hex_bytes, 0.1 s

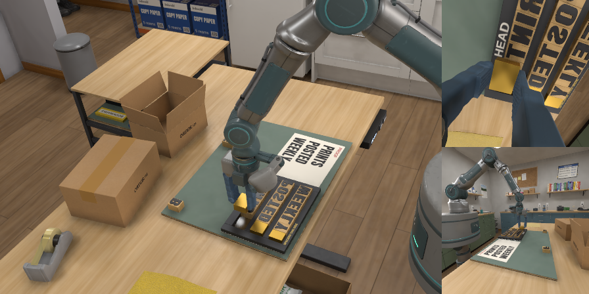R -18 913 911, 0 100 1, 87 0 -50, 35. Base. Camera 982, -6 62 78, 99 10 0

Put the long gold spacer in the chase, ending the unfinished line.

78A82281E800800800B83800800800
